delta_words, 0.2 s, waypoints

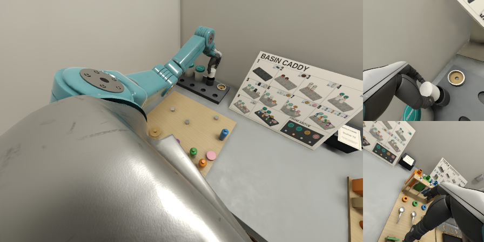R 536 337 -155, 1 100 0, 83 -1 56, 96, tips 15 -12 123, 21 106 124, 4 106 125. L 183 418 655, 0 100 0, -72 0 -69, 23, tips 14 -20 124, 15 -71 125, 6 -44 66. Base. Camera 539, 0 82 57, 100 0 0

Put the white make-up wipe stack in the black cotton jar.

R up 1 L right 1 down 9 away 1 tipaway 0 close 14t500494499i500506499m500501501
